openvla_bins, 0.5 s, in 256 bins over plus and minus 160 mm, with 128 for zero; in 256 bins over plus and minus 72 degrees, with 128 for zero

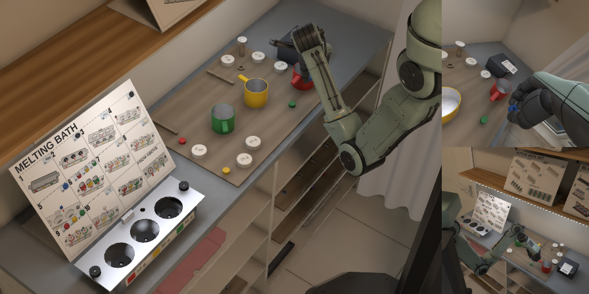R 268 -220 1979, 0 69 73, 46 -64 61, 13, tips 20 41 149, 31 73 150, 8 74 150, -14 49 70. Base. Camera 1422, 0 -69 -72

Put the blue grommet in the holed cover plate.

58 177 81 128 111 110 0 128 128 128 128 128 128 128 128 128 128 130 127 128 128 128
